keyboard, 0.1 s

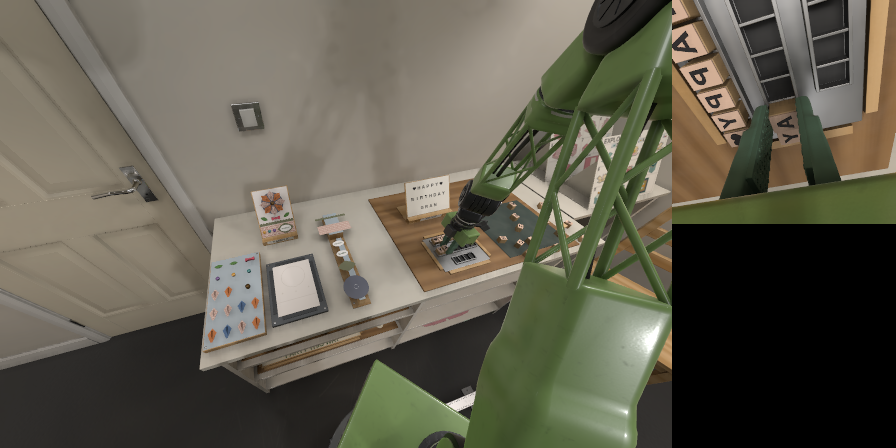R 399 659 493, -6 100 -2, 28 0 -96, 23. Base. Camera 687, 0 73 69, 100 0 0

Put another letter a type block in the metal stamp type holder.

> f2 x23
